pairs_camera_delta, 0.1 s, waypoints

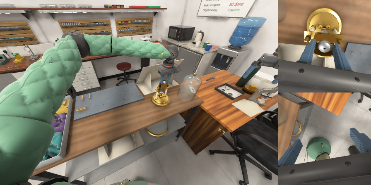R 655 -76 503, 1 75 67, 89 31 -35, 110. L 191 -82 693, 0 75 66, -96 20 -22, 40. Base. Head 4 41. Camera 602, -1 -75 -66

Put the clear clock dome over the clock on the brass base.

R: position x=+0 y=+0 z=+0 rotation rx=-0.1 ry=-0.1 rz=+0.0 | L: position x=+0 y=-9 z=-8 rotation rx=+0.1 ry=+0.0 rz=+0.0 | base forward=+0 left=+0 turn_left=+0.0 | head pan=+0.2 tilt=-0.3
